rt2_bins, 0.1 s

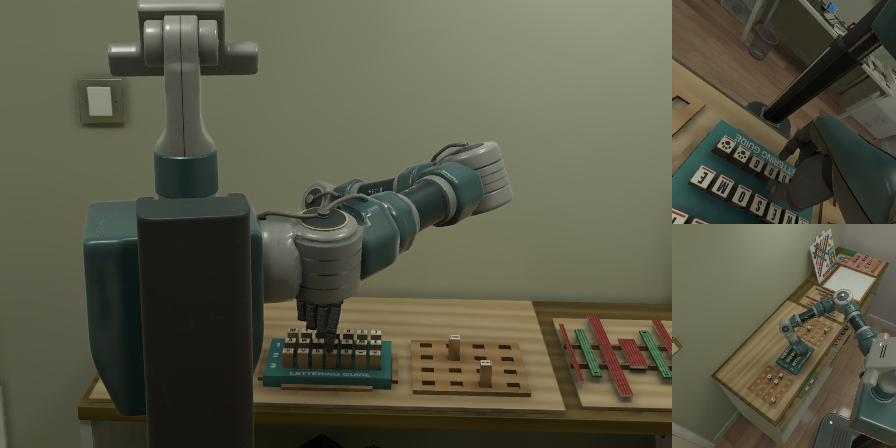R 432 -243 81, 4 1 -100, -97 25 -4, 15, tips 15 26 124, 15 67 126, 7 44 71, -10 39 63, -22 39 56. Base. Camera -1240 45 830, 94 -17 -31, -17 -98 0

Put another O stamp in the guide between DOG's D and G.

0 133 134 141 128 128 128 166 128 126 128 128 130 128 128 128 129 128 128 128 128 128 129 128 128 128
